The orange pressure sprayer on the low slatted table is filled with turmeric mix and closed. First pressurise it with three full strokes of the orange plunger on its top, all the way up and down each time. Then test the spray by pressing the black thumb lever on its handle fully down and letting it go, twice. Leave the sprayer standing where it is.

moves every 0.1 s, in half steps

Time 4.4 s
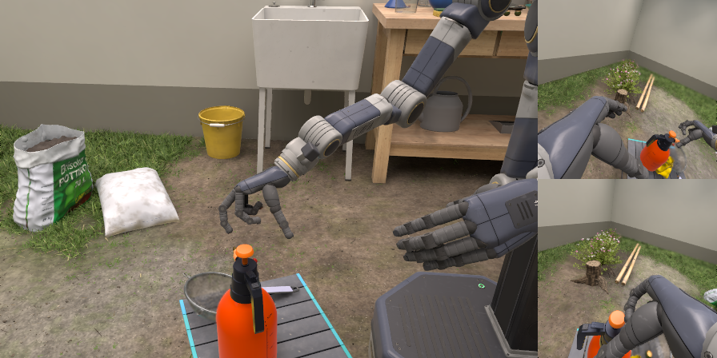C527 R491622438483588456402483504074t536468612i519531596m504583625r491533567l481531569e583582515 L555580380449559562579502562096t515512623i521394624m504394625r487393622l472396602e613597424

R493504490l501501496
Rl501502496
R500498503500500500500l501502496
Rl500502497
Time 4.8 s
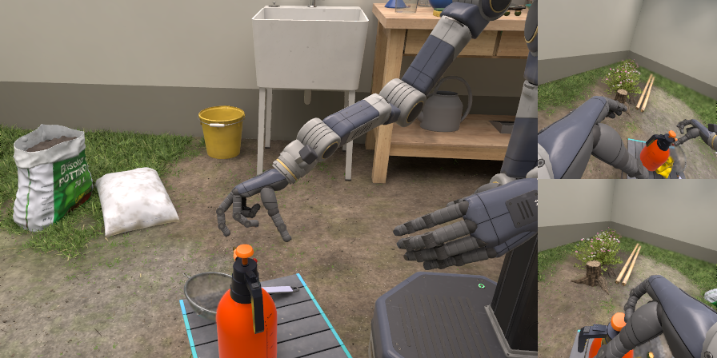C527 R490622437483588456402483504074t536468612i519531596m504583625r491533567l481532564e582581513 L555580380449559562579502562096t515512623i521394624m504394625r487393622l472396602e613597424

Rl500502497
hold
hold
R500498503l501500500
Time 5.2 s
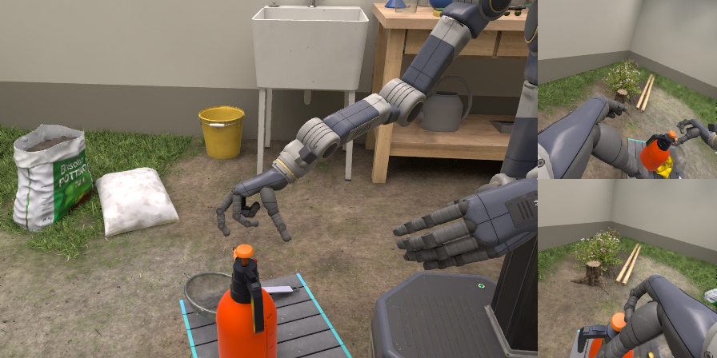C527 R490622437483588456402483504074t536468612i519531596m504583625r491533567l480534562e582581513 L555580380449559562579502562096t515512623i521394624m504394625r487393622l472396602e613597424

hold
hold
R502500501
R501506496
